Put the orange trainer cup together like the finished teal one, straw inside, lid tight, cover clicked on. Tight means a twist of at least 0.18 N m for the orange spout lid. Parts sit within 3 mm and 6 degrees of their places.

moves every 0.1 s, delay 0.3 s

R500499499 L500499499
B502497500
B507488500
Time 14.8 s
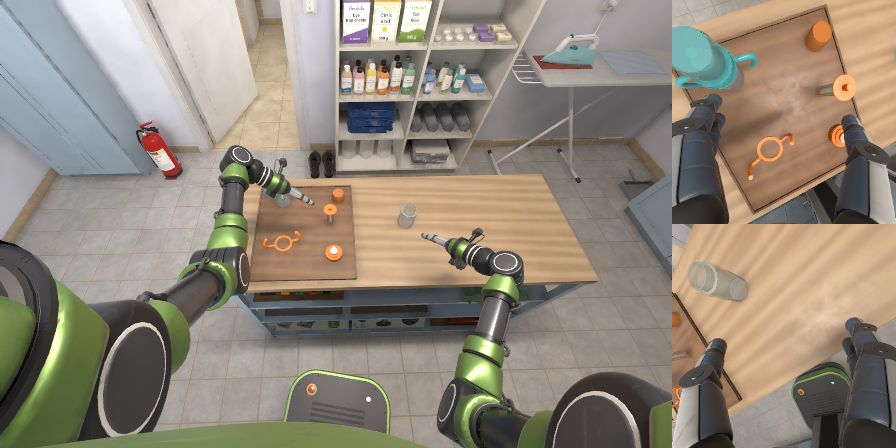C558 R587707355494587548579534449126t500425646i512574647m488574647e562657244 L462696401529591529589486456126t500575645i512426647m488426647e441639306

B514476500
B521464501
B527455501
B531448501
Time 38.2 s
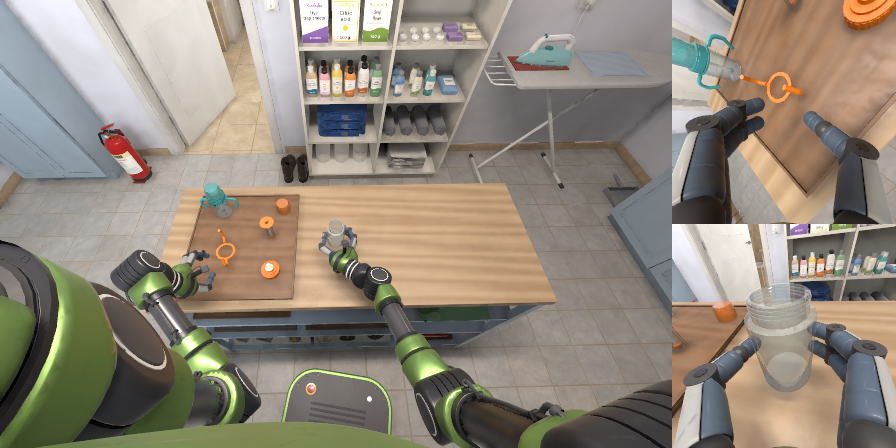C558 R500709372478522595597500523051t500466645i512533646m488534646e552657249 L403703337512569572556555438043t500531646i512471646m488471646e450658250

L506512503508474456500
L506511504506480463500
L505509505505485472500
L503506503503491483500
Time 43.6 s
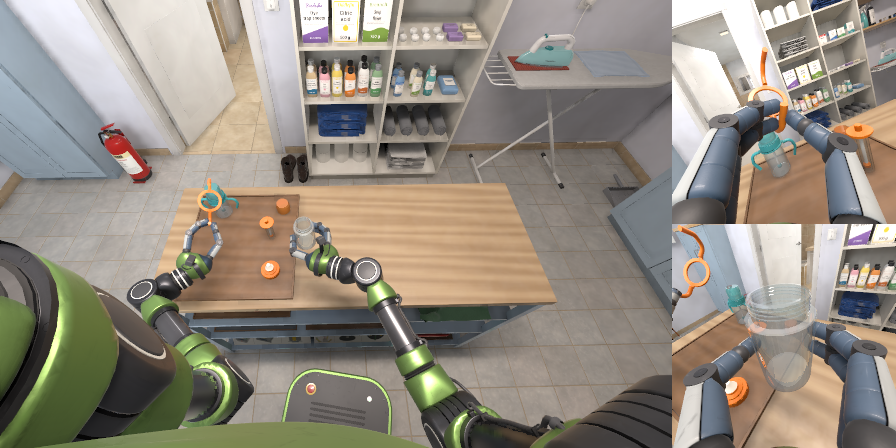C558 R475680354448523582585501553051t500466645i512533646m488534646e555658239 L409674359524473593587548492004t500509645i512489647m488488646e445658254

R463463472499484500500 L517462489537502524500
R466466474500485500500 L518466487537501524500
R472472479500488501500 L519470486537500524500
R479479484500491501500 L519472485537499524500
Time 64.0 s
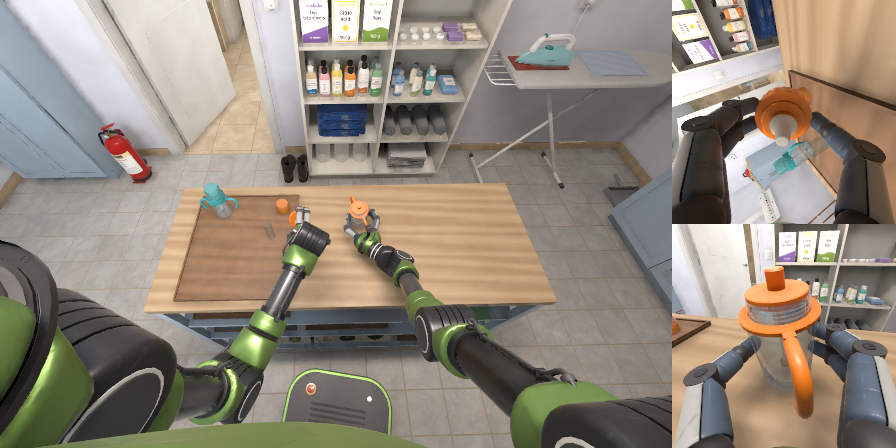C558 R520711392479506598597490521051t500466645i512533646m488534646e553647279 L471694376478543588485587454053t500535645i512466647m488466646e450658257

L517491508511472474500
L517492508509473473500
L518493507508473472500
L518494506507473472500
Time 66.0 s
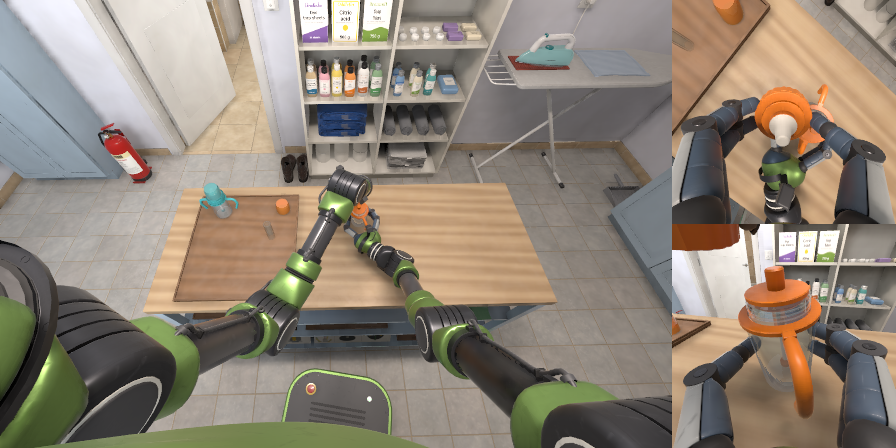C558 R520711392479506598597490521051t500466645i512533646m488534646e553647278 L509685386479594528579499562053t500535645i512466647m488466646e466650285

L508519503
L503513502
L501507501501500499500
L500504500
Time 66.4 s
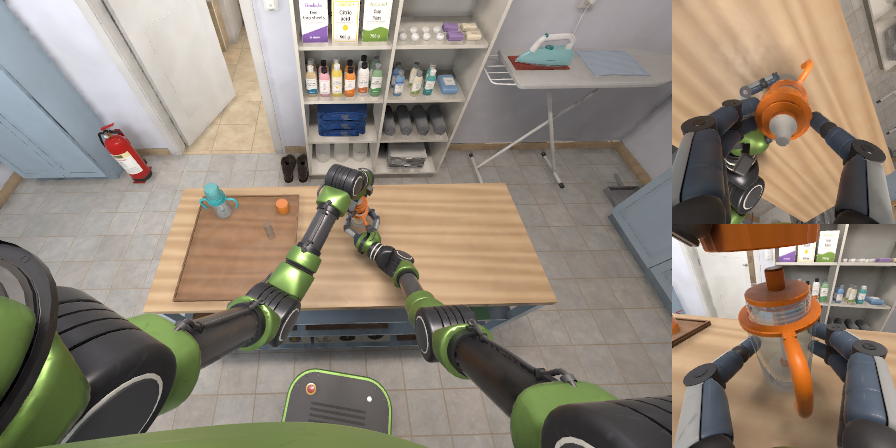C558 R520711392479506598597490521051t500466645i512533646m488534646e553647278 L519689388505598517561484578053t500535645i512466647m488466646e466648288

hold
hold
hold
hold
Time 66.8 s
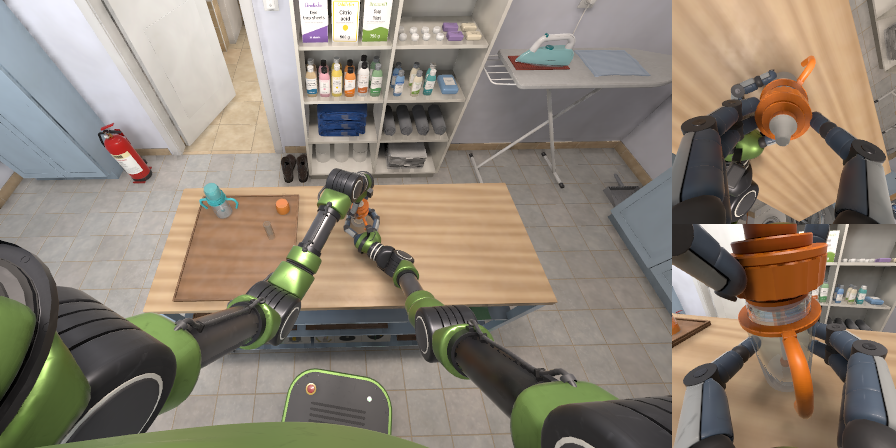C558 R520711392479506598597490521051t500466645i512533646m488534646e553647278 L519692389506598517560483578053t500535645i512466647m488466646e466648288

L500500498500499501500
L500501498500499502500
L500503499t500478495m500520495
L500503500
L500504500
L500503500501504501500
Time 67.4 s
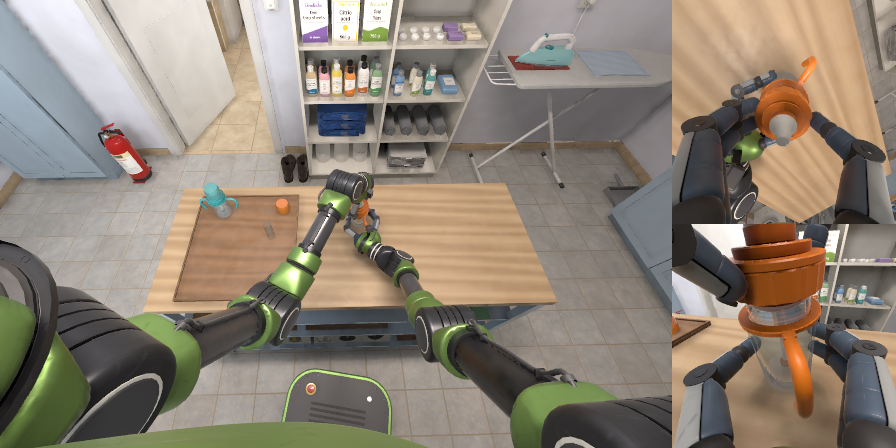C558 R520711392479506598597490521051t500466645i512533646m488534646e553647278 L519692388505598517560484578053t500535645i512466647m488466646e466648288

L500502499501512502500
L500501499502518503500
L500501499502522503500
L500501500501523504500
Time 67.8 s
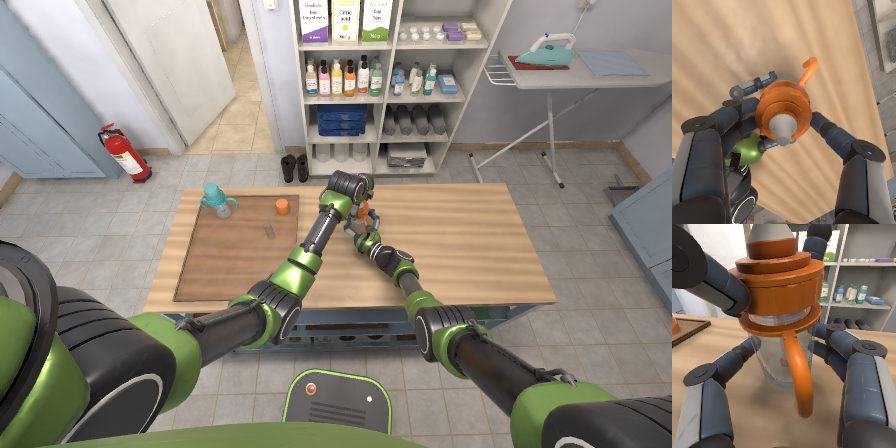C558 R520711392479506598597490521051t500466645i512533646m488534646e553647278 L519694389504598517562484577053t500535645i512466647m488466646e466648288

L500501500501523504500
L500501500501523504500
L500501499501523503500
R499498499500500500500 L500501499501519503500
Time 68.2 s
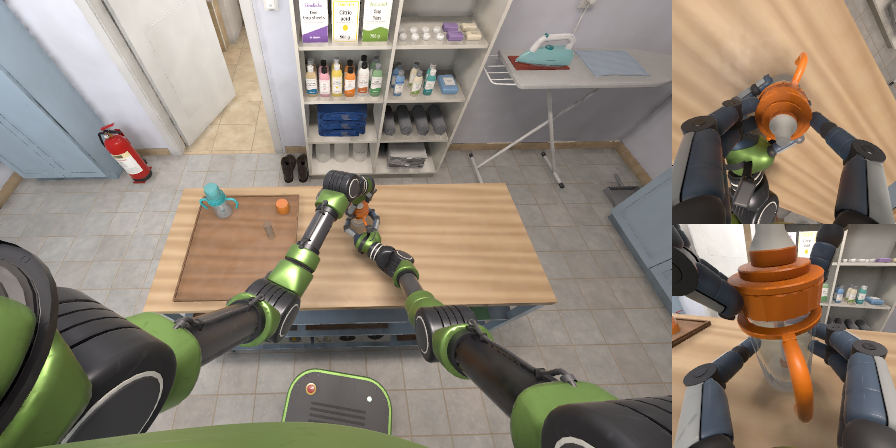C558 R520711392479506598597490521051t500466645i512533646m488534646e553647278 L519695389504598518580486558053t500535645i512466647m488466646e466647291

hold
hold
hold
hold
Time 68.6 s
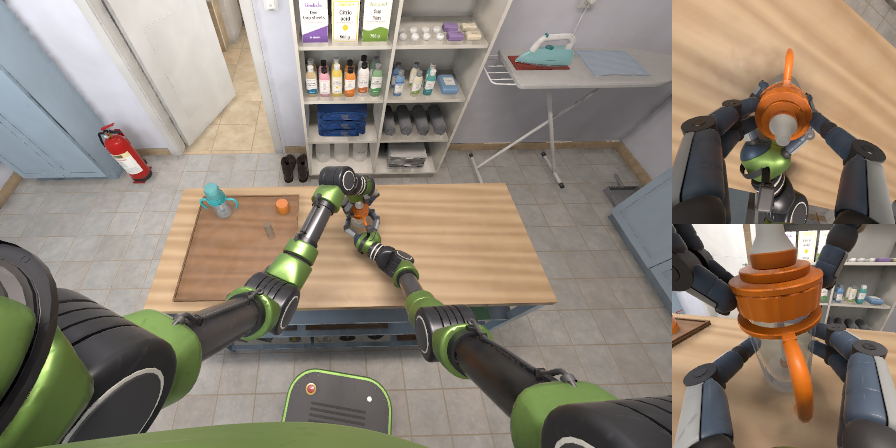C558 R520712392479506598597490521051t500466645i512533646m488534646e553647278 L519695389505598518592489538053t500535645i512466647m488466646e466646293

L500501499501522504500
L500501499502545508500
L500501500504563511500
L501501500504568512500
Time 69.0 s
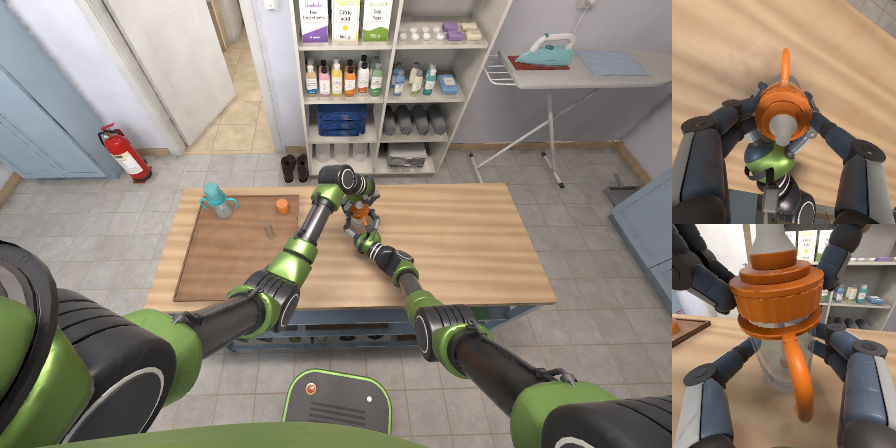C558 R520712392479506598597490521051t500466645i512533646m488534646e553647278 L519695389505598518594489534053t500535645i512466647m488466646e466645294

L501501499504569512500
R500497498 L501500499503569513500
L501500498503569513500
L501500498503569513500
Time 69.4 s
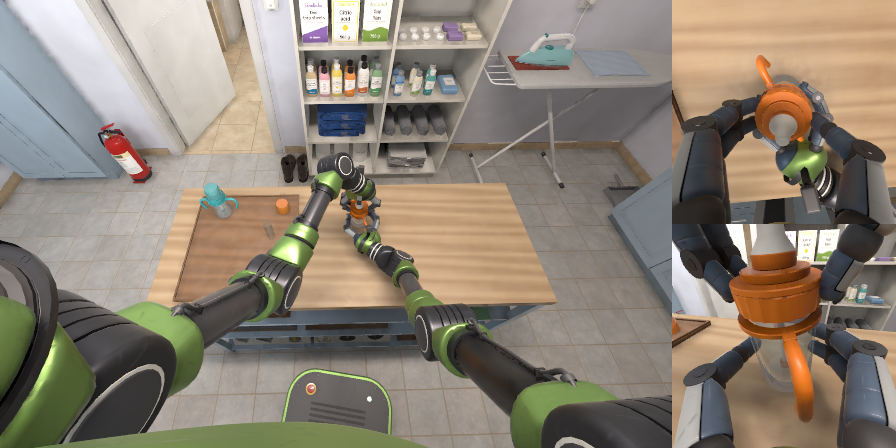C558 R520712392480506598597490521051t500466645i512533646m488534646e553647279 L520695389505598520593503465052t500535645i512466647m488466646e469637305

L500501497503568513500
L500501498504568513500
L500501497504568513500
L500500497504569514500
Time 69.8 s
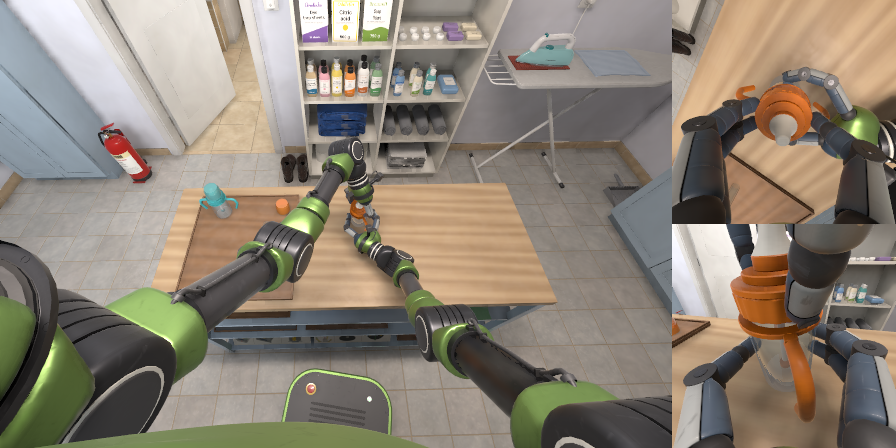C558 R520712392480506598597491521051t500466645i512534646m488534646e553647278 L520695389506598520537516408052t500536645i512467647m488466646e477624317

L500500497504569514500
L499500497505569514500
L499501497505569513500
L499501497505569513500
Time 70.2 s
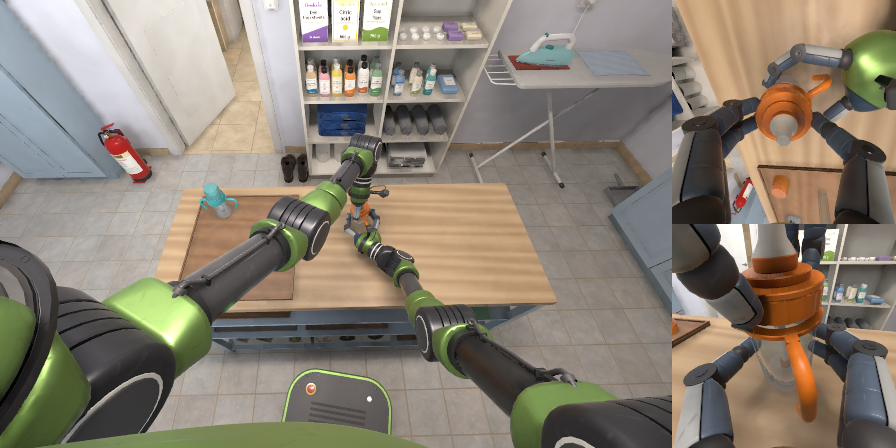C558 R521712392480506598597491521051t500466645i512534646m488535646e553647278 L520696389507598518456520412052t500536645i512467647m488466646e485616319

L499501498505569513500
L499501499506569513500
L499501499506569513500
L499501499506569513500
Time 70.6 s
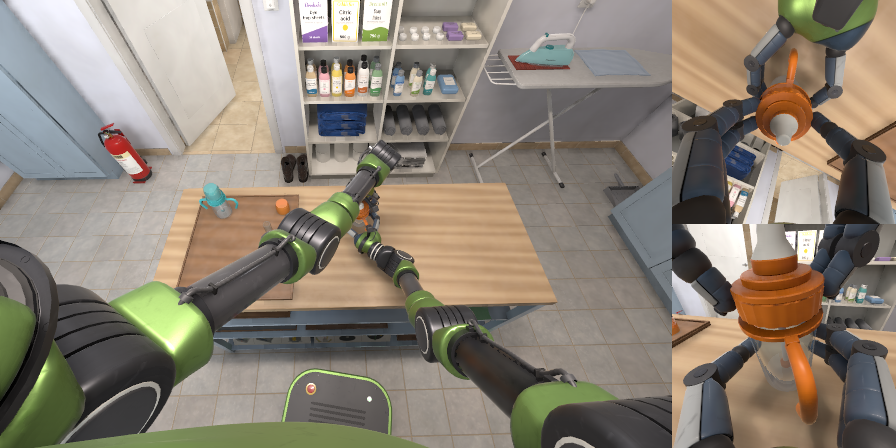C558 R520712392480506598597490521051t500466645i512534646m488535646e553647278 L520696389508598517404512474052t500536645i512467647m488466646e486625310

L499501499506569513500
L499501499505569512500
L499501499505569512500
R499498499 L499501499505568511500
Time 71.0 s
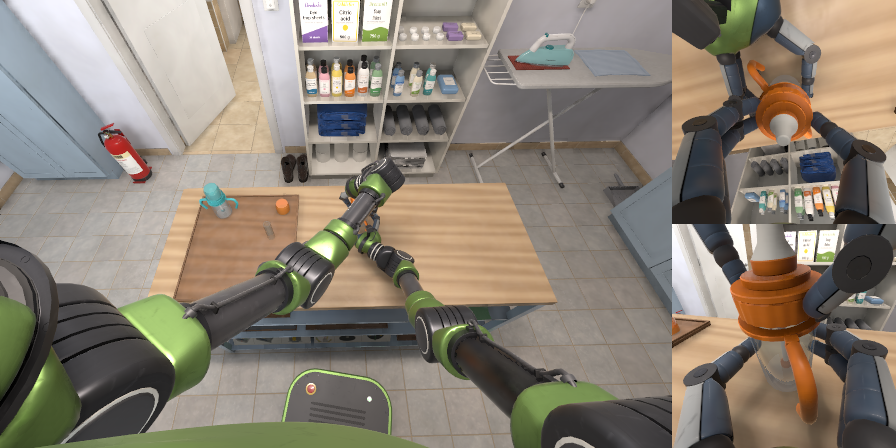C558 R520712392479506598597490521051t500466645i512534646m488535646e553647278 L519696389506599516415497552052t500536645i512467647m488466646e480638298

L499501499505566511500
L499501500505562510500
L499500500505547507500
L500500500503527503500
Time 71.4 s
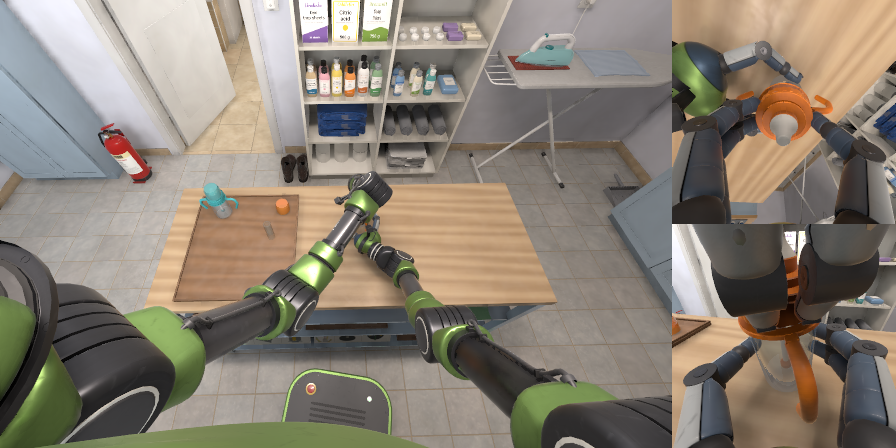C558 R520712392479506598597490521051t500466645i512534646m488535646e553647278 L519696389505599515481486597052t500536645i512467647m488466646e472646290

hold
hold
hold
Lt500479496i500516497m500518496
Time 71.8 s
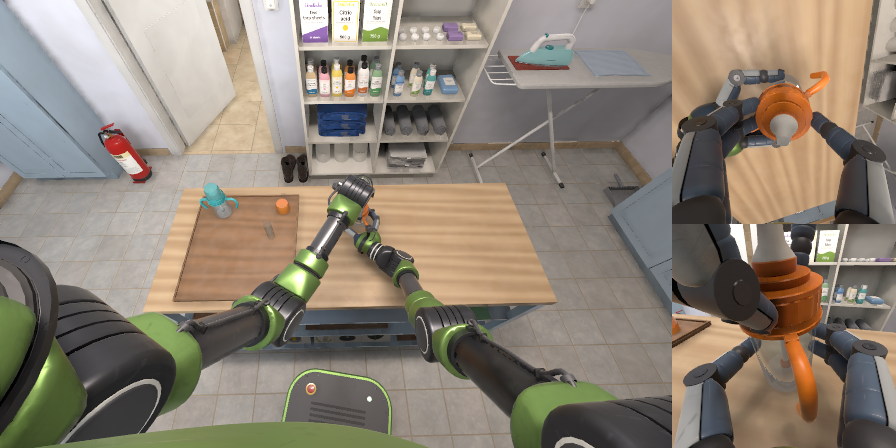C558 R520712392479506598597490521051t500466645i512533646m488535646e553647278 L519696389504598517531482593052t500536645i512467647m488466646e468648288

L500499498500499500500t500490499i500507499m500508499
L500499499501497499500t500501500i500499500m500499500
L501500499501493497500t500502500i500498500m500498500
L501500499500481495500t500503500i500497500m500497500
L501500499499468493500t500503500i500497500m500497500
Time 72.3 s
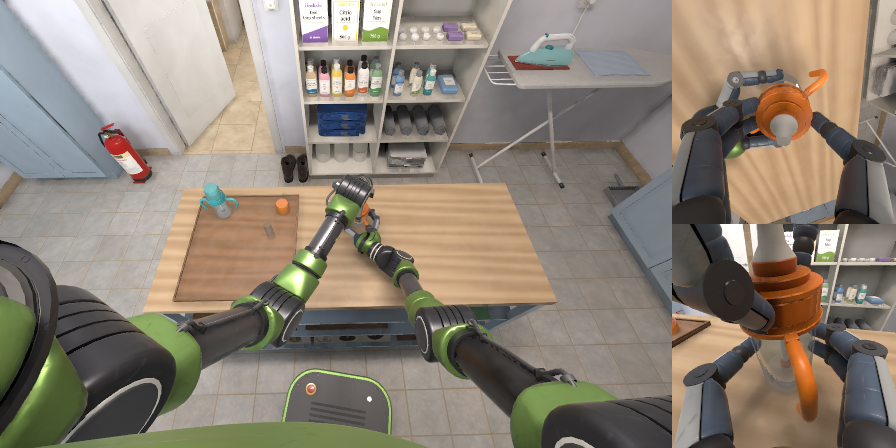C558 R520711392479506598597490521051t500466645i512534646m488535646e553647278 L519696389505598517532482593054t500537645i512466647m488466646e468648287

L500499499497452491500t500507500i500491500m500493500
L500499499497441490500i500493500
L500499500496435489500t500503500
L500498500497433489500
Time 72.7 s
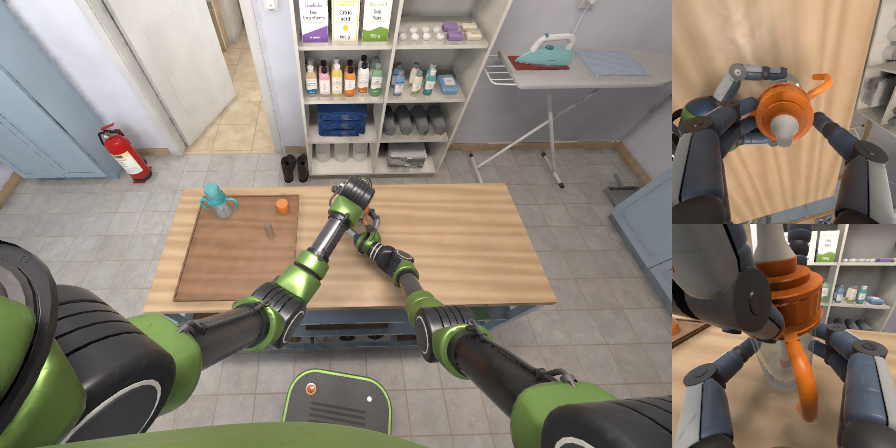C558 R520711392479506598597490521051t500466645i512534646m488535646e553647278 L520696389506598518514481597059t500540645i512464647m488463646e469648287

L499498500497432488500
L499498499496432488500
L499498498495432488500
L499498498495432488500
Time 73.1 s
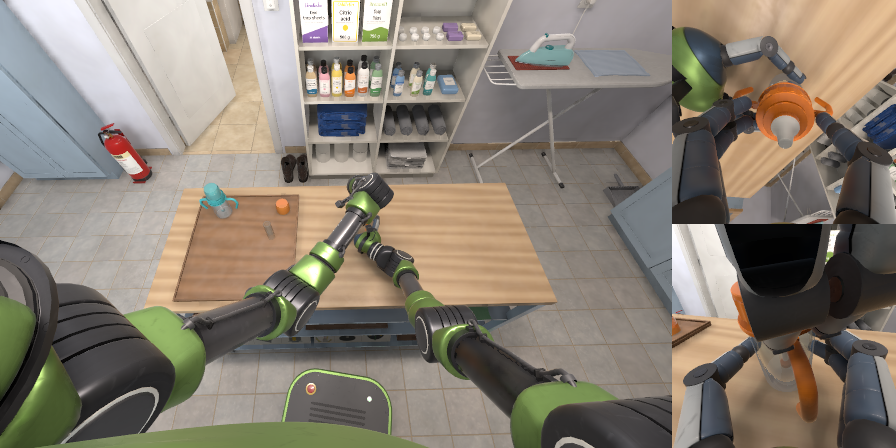C558 R520711392479506598597490521051t500466645i512534646m488535646e553647278 L520696389507598518435490576071t500545645i512457647m488457646e479640296

L499498498495432489500
L499498498495432488500
L498498498495432488500
L498498498495432487500
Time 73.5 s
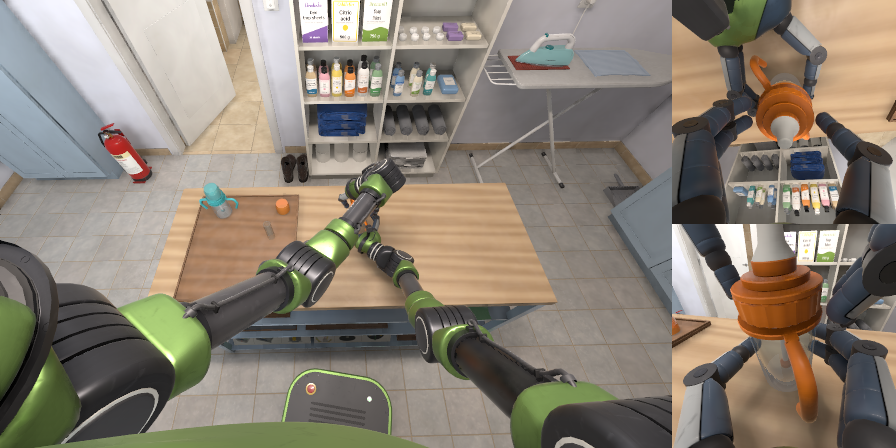C558 R520711392479506598597490521051t500466645i512534646m488535646e553647278 L520696389506598519401504515071t500545645i512457647m488457646e484631305

L498498498495432487500
L499498497495432487500
L499498497495433486500
L499498498496433486500
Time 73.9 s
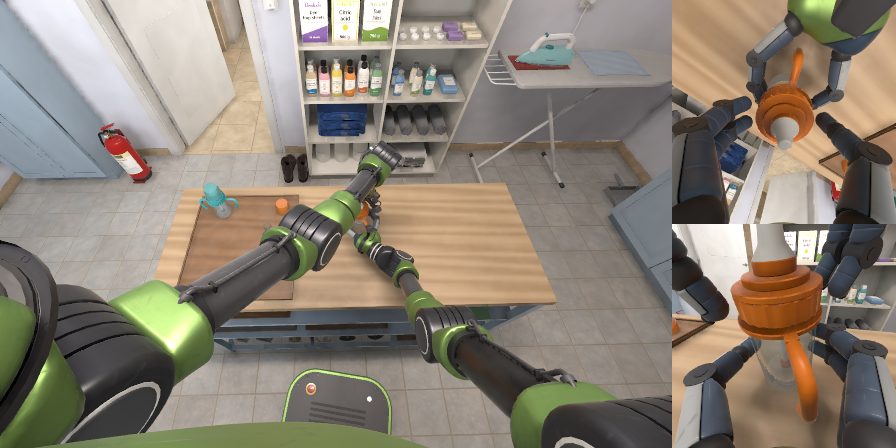C558 R520711392479506598597490521051t500466645i512534646m488535646e553647278 L519696389505598519423516439071t500545645i512457647m488457646e487618317

L499499498496433486500
L500499499496432486500
L500499499496432486500
L501499499497432486500
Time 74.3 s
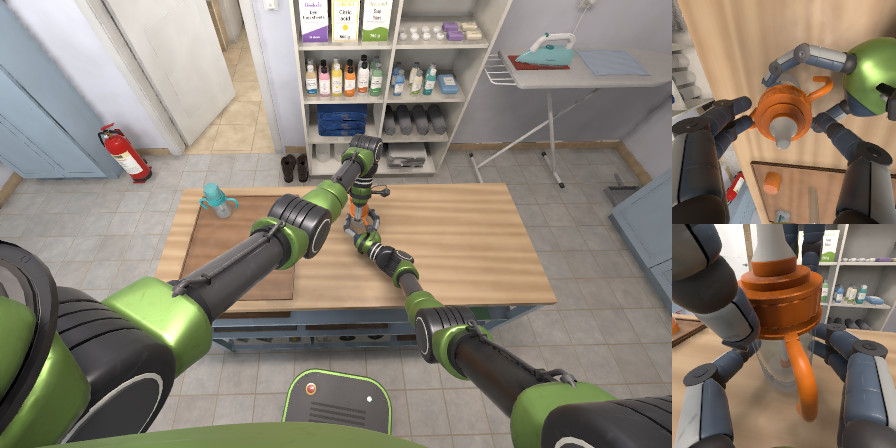C558 R520711392479506598597490521051t500466645i512534646m488535646e553647277 L519696389504598518504518402071t500545645i512457647m488457646e479621318

L500499499497432486500
L500499498497436486500
L500498498498455489500
L500498498500476494500
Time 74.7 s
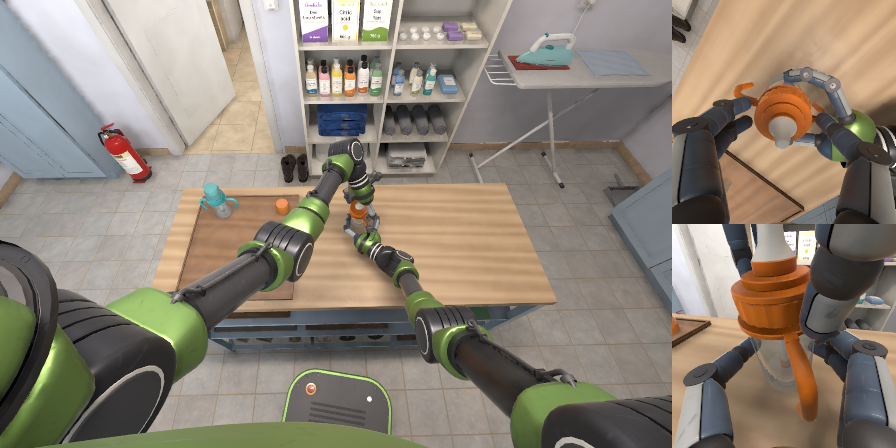C558 R520712392479506598597490521051t500466645i512534646m488535646e553647278 L520696389504598517569510428071t500545645i512457647m488457646e472631312

hold
hold
hold
Lt500495500i500504500m500505500
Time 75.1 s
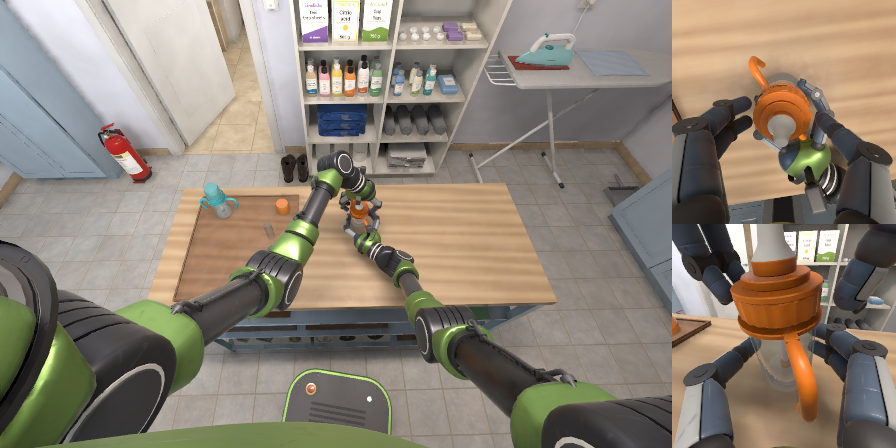C558 R520711392479506598597490521051t500466645i512534646m488535646e553647278 L520696389506598517598498479071t500545645i512457647m488457646e468640302

Lt500488500i500512500m500512500
Lt500488500i500512500m500512500
Lt500497500i500502500m500502500
Lt500492498i500506499m500506499
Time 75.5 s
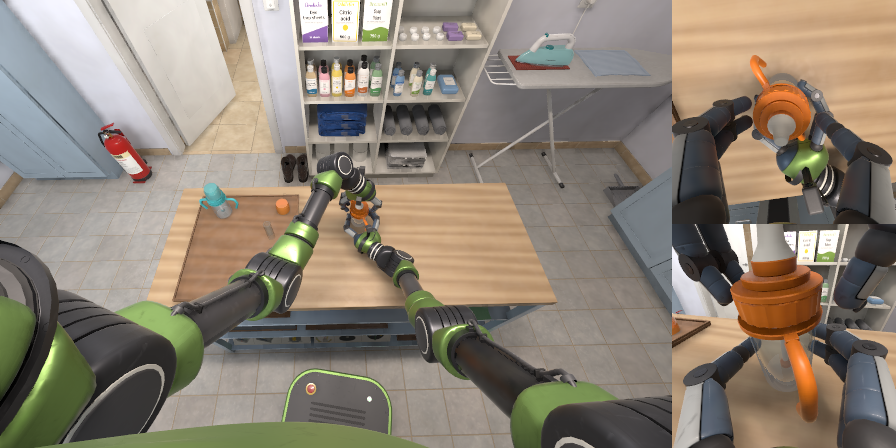C558 R520711392479506598597490521051t500466645i512534646m488535646e553647278 L520696389506598518598498481066t500542645i512459647m488459646e467641301

Lt500482495i500513497m500513497
L500499499500503500500t500477493i500518496m500519496
L500499499501520504500t500479494i500518496
L499500499502539507500t500476493i500522495m500522495
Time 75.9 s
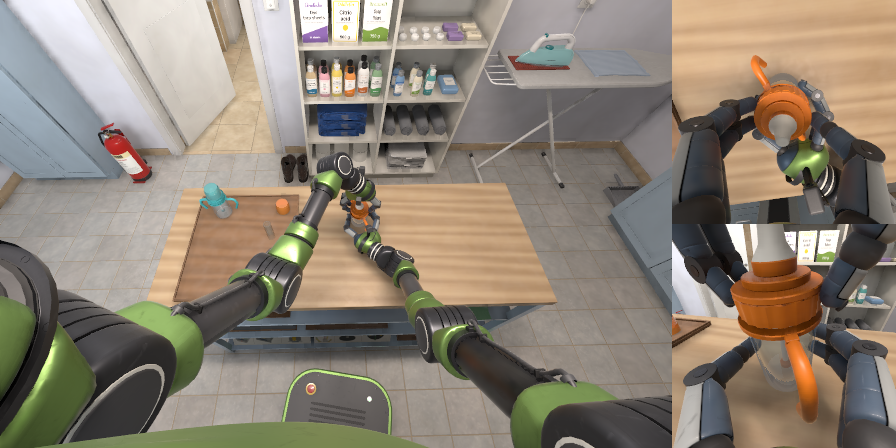C558 R520711392479506598597490521051t500466645i512534646m488535646e553647278 L520696389506598518598498480054t500535645i512464647m488464646e467641301

L499499499503555510500t500477494
L499500499503562511500
L500499499503564512500
L500499498503565512500
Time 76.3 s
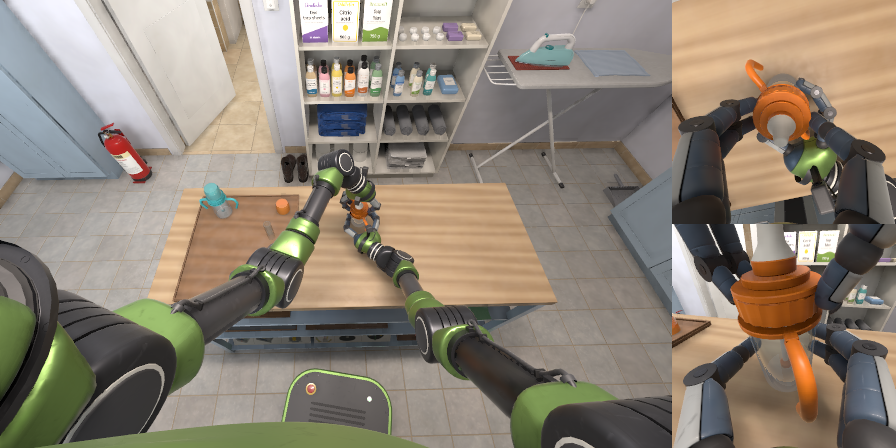C558 R520711392480506598597490521051t500466645i512534646m488535646e553647278 L520696389506598518589503455052t500533644i512464646m488465646e470635308

L500498498504565512500
L499498497504565512500
L499499497504565513500
L499499498504565513500
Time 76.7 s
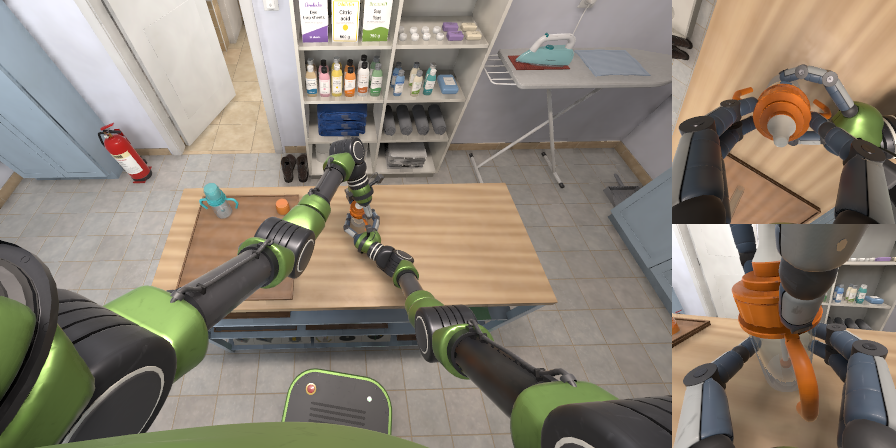C558 R520712392480506598597490521051t500466645i512534646m488535646e553647278 L520697389506598518532515407052t500534644i512465646m488465646e477623317

L500499498504565513500
L499499498504565513500i500520496m500521496
L500499498504566513500
L499499498505565513500
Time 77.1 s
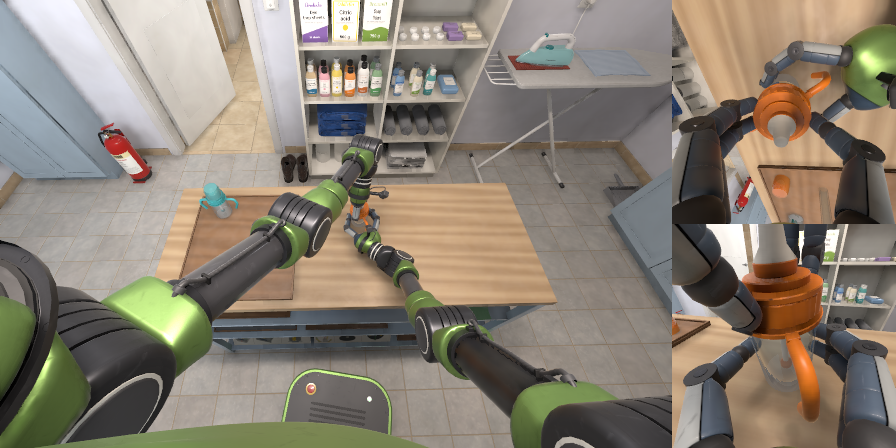C558 R520712392480506598597490521051t500466645i512534646m488535646e553647278 L519697389506598518456519412052t500534644i512465646m488465646e485614320

L499499498505563512500
L499499498505559511500
L499499499504552510500
L500499499504546509500
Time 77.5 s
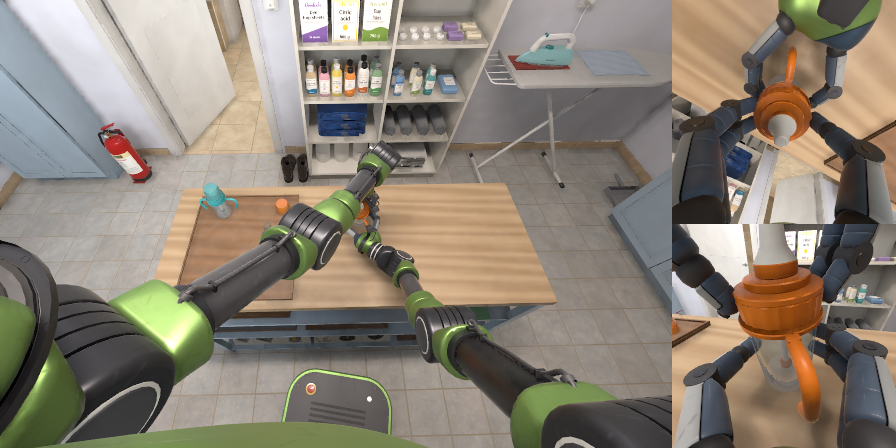C558 R520711392480506598597490521051t500466645i512534646m488535646e553647278 L519697389506598517405511470052t500534644i512465646m488465646e486624311

L500499499503541508500t500478495i500519496m500520496
L500500499503538507500
L500499499503533506500
L500499499503528505500
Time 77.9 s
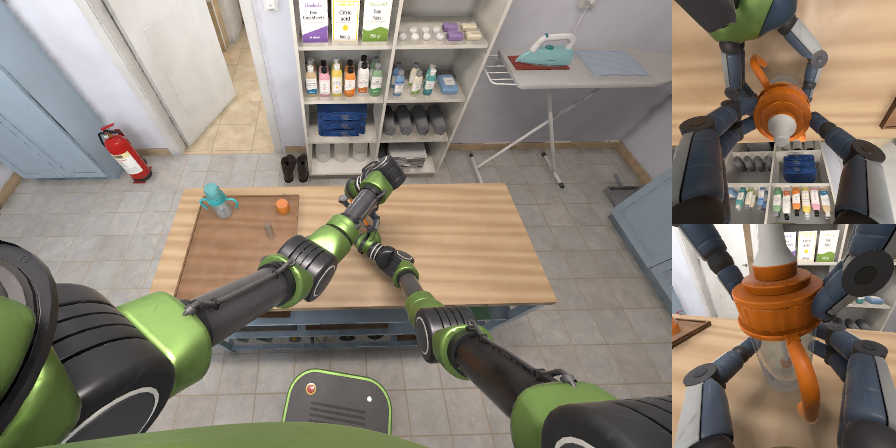C558 R520711392479506598597490521051t500466645i512534646m488535646e553647278 L519697389506598517403501524052t500534644i512465647m488465646e484632304

L500499499502524504500
L500499499502521503500
L500500499502518503500
L500499499502516502500
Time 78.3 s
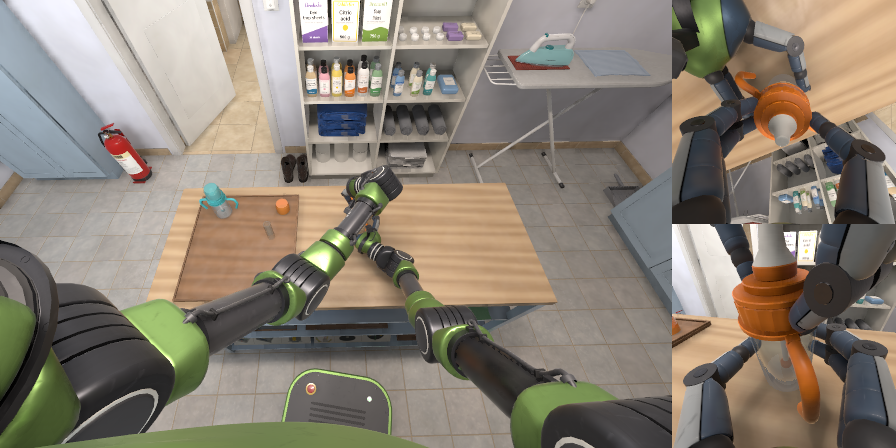C558 R520711392479506598597490521051t500466645i512534646m488535646e553647278 L519697389505598518423492564052t500534645i512465647m488466646e480639297

L500499499501514502500
L499499499501513502500
L500499499501510502500
L499499498500507501500
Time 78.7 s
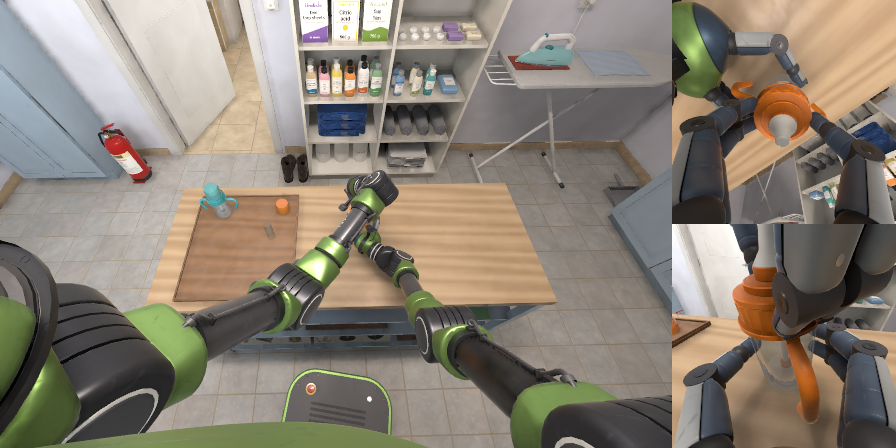C558 R520711392480506598597490521051t500466645i512534646m488535646e553647278 L519697389505598519439488579052t500535645i512465647m488466646e477642294

L499499499500499500500
hold
L500499499
hold
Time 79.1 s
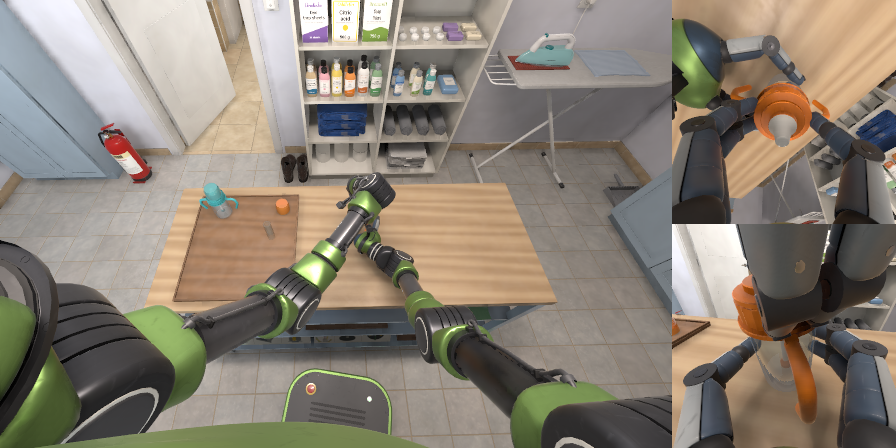C558 R520711392480506598597490520051t500466645i512533646m488534646e553647278 L519697389505598518448487584052t500535645i512465647m488466646e476643293

L500499499
L500499499500501500500
L499499499500504500500
L499499499501507501500
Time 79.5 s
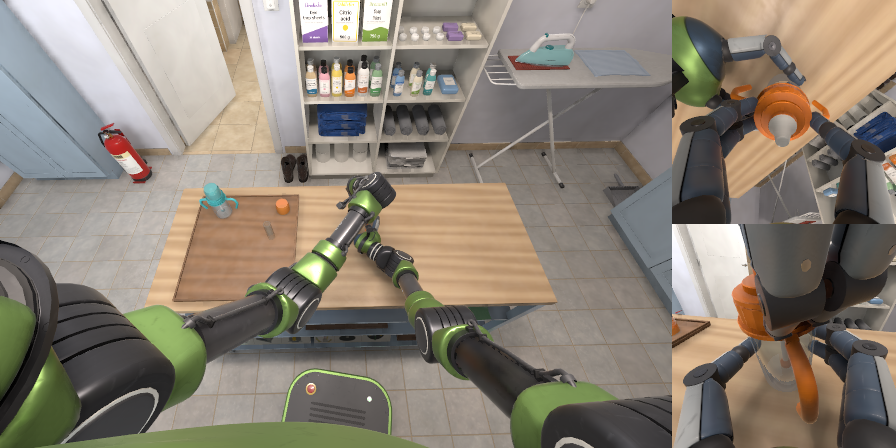C558 R520711392480506598597490521051t500466645i512533646m488534646e553647278 L519697389505598519445487583052t500535645i512465647m488466646e477642293

L499499499501507501500
hold
hold
hold
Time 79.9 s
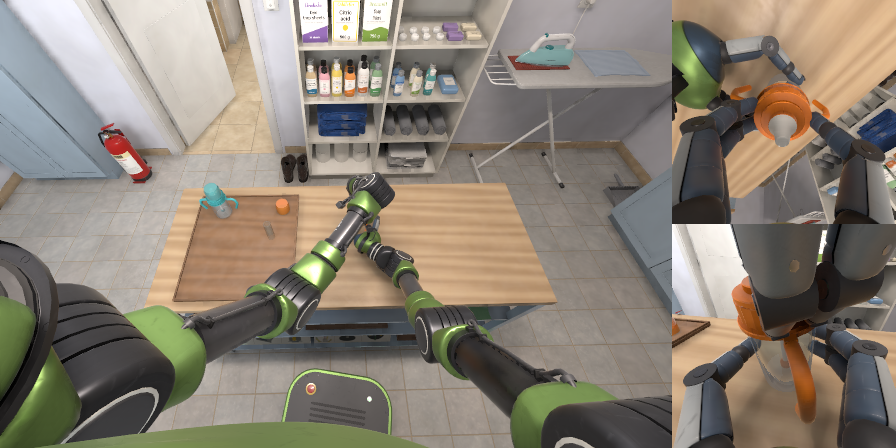C558 R520711392480506598597490521051t500466645i512533646m488534646e553647278 L519697389506598519449487585052t500534645i512465647m488466646e476643293

L500498499t500483496i500514497m500514497
Lt500494499i500505499m500505499
L500496498t500501500i500499500m500499500
L500494498t500502500i500498500m500498500
L499484496t500503500i500497500m500497500
L496471495t500503500i500496500m500496500
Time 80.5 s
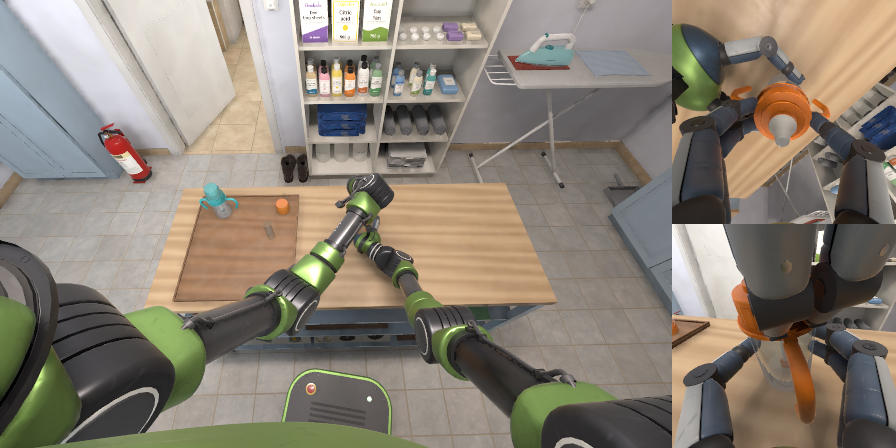C558 R520711392480506598597490520051t500466645i512533646m488534646e553647278 L519696389506598519451487586054t500535645i512464647m488465646e476643292

L485458497500499499500t500506500i500494500m500494500
L471453502499497497500i500496500
L453461511499495495500t500503501
L441473518499494493500
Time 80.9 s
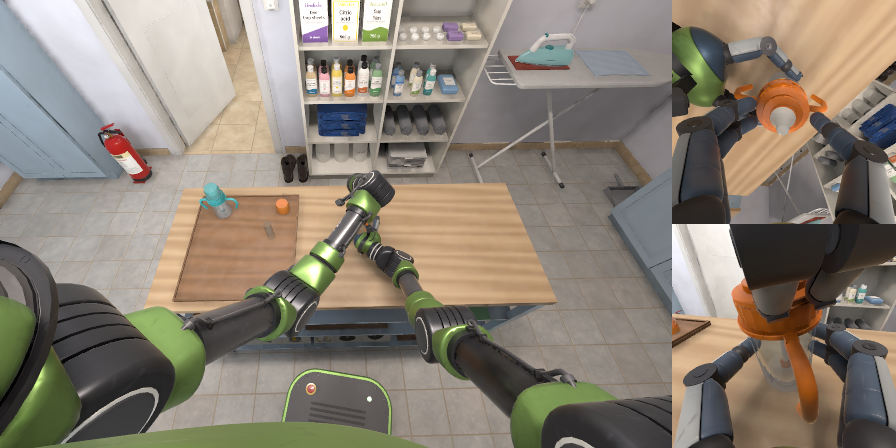C558 R520712392480506598597490521051t500466645i512533646m488534646e553647278 L519690388506598519451486586061t500539645i512461647m488462646e475644291

L433487521500493492500
L431496521501492491500
L430505519502491491500
R500497498500501500500 L431512517502491491500
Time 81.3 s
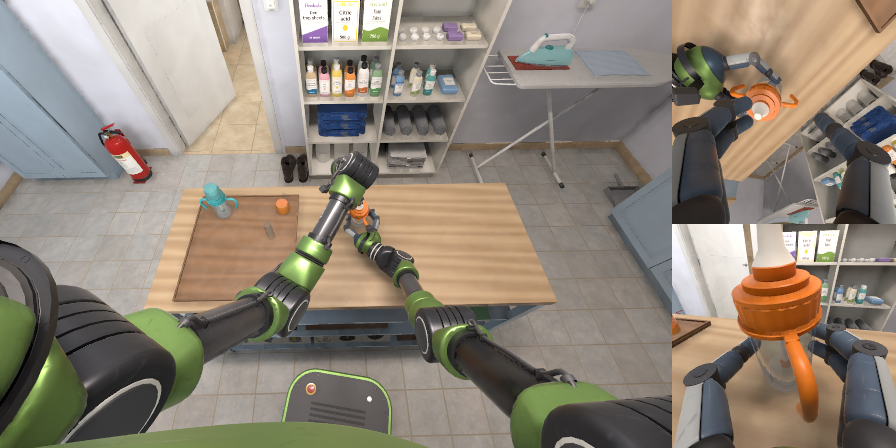C558 R520711392479506598597490521051t500466645i512533646m488534646e553647278 L506679392510598518447490584068t500543645i512458647m488458646e469645292

R497490494498503501500 L434519515503491491500
R495484488495505502500 L436526513503491492500
R490484478491509504500 L439532511504491492500
R487491471488513505500 L440536509504491493500
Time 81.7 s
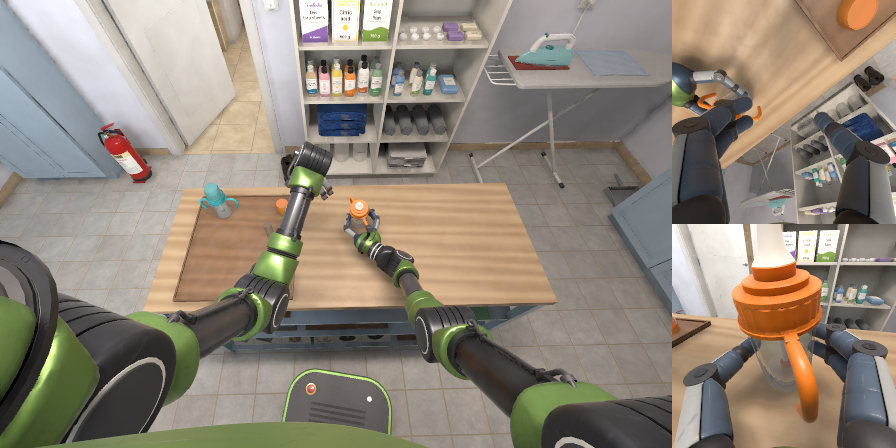C558 R520711392480506598597490521051t500466645i512533646m488534646e553648275 L480680400520596522437496577068t500543646i512458647m488458646e457648292

R487506471489513505500 L446541507505492494500
R490518477491511504500 L453544506504492495500
R494524487495507503500 L468542504503494496500
R497522494 L481536502
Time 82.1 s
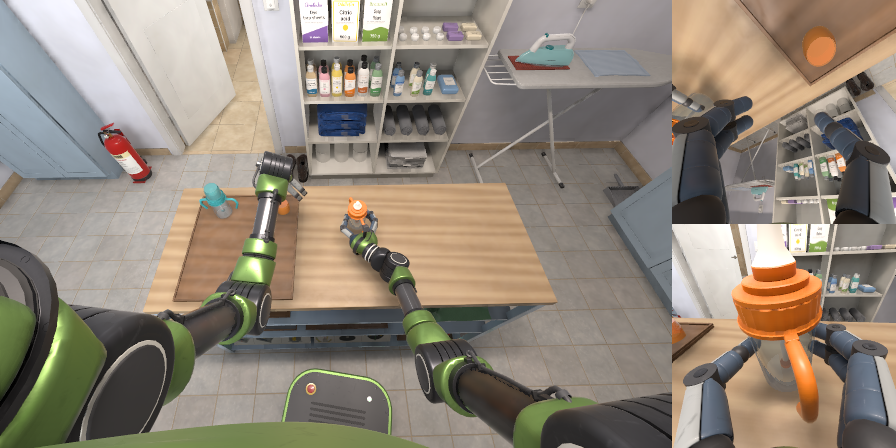C558 R517708385490517598599496510051t500466645i512533646m488534646e552655256 L458691404526592528429499570068t500543646i512458647m488458646e449649290

R500514497 L493522501502499499500
R501506498 L498510499
hold
hold
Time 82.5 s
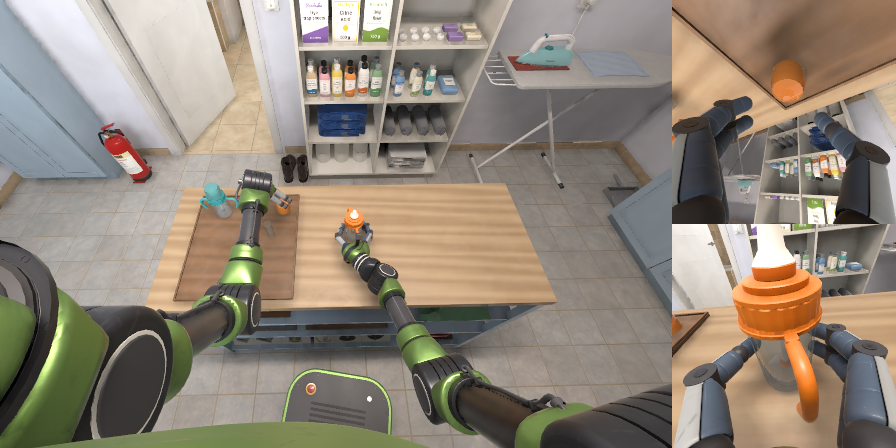C558 R515716381498523597600500502051t500466645i512533646m488534646e551655257 L448705406529590532425501566068t500543646i512458647m488458646e447649290

hold
L502507500t500497500i500503500m500504500
L503516501500499501500m500503500
L505525502t500489499i500509500m500509500
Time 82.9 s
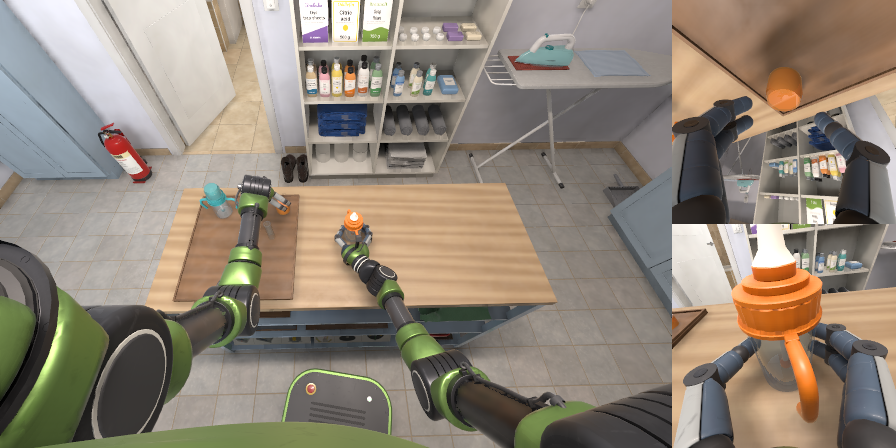C558 R515716381498523597600500502051t500466645i512533646m488534646e551655257 L447707406529590533425500566068t500543646i512458647m488458646e446650290

L505527503t500498500i500502500m500502500
L504524502t500490498i500508499m500508499
L503518501t500503500i500499500m500499500
L502510500
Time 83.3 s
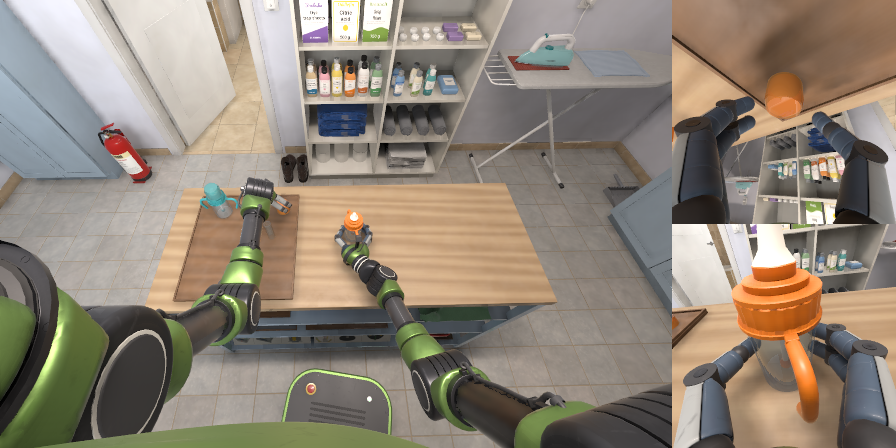C558 R515716381498523597600500502051t500466645i512533646m488534646e551655257 L448712407528590533424500565060t500539646i512461647m488462646e447649291

L501503500500500500500
hold
L500499499
hold
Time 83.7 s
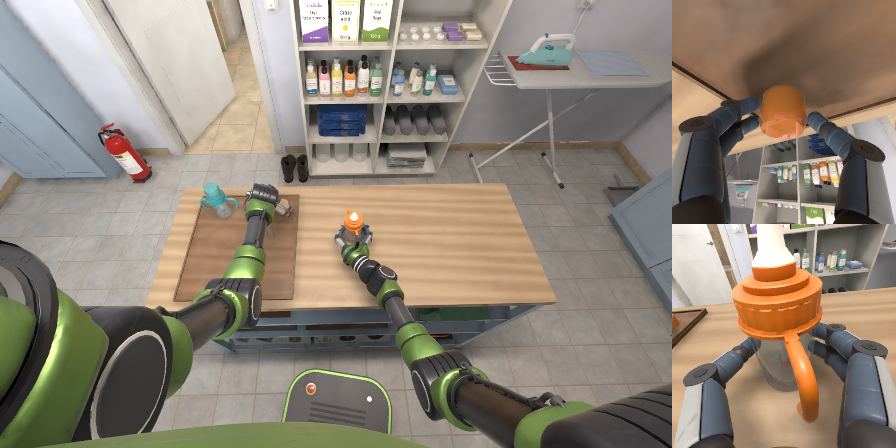C558 R515716381498523597600500502051t500466645i512533646m488534646e551655257 L449719408528590533424500565057t500537645i512464647m488464646e447648294

Lt500496500i500504500m500504500
Lt500488500i500512500m500512500
Lt500488500
Lt500494499i500505499m500505499
Lt500486496i500509497m500510497
